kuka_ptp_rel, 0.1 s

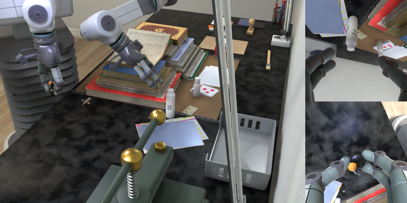R joints 99 20 -85 94 88 -94 -121, 605 -17 187, 0 0 -100, -97 -25 0, 16, tips 0 -16 145, 12 18 146, -12 15 146. L joints 89 43 -91 111 51 -115 45, 609 300 157, 20 62 -75, -95 31 0, 70, tips 0 44 145, 12 -43 147, -12 -43 147. Torso joints 197. Camera 1536 -127 724, -76 35 -55, 41 91 0

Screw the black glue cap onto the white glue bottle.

R: PTP_REL {A1 0.10, A2 0.15, A3 0.09, A4 0.05, A5 0.11, A6 -0.09, A7 -0.40}
R: GRIP(1.4)
L: PTP_REL {A1 1.98, A2 -2.29, A3 -5.04, A4 -1.54, A5 -0.28, A6 -0.06, A7 2.06}
L: GRIP(70.1)
SET_torso({t1 -1.0})
